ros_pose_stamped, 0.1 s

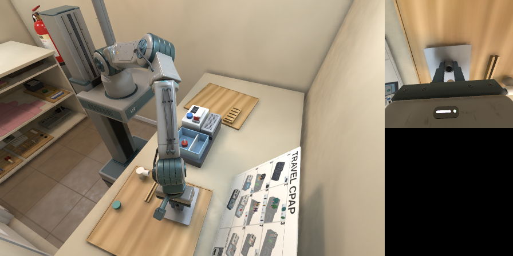R 575 -362 34, 0 0 -100, -99 -16 0, 21. Base. Camera 749 -572 679, -32 63 -71, 90 43 -2
pose: {position: {x: 0.5753, y: -0.3616, z: 0.0338}, orientation: {x: -0.761, y: 0.649, z: 0.002, w: 0.002}}
gripper: {position: 0.0209}
base: {forward: 0.0000, left: 0.0000, turn_left: 0.000}

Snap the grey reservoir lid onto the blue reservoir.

pose: {position: {x: 0.5755, y: -0.3602, z: 0.0627}, orientation: {x: -0.761, y: 0.649, z: 0.001, w: 0.002}}
gripper: {position: 0.0155}
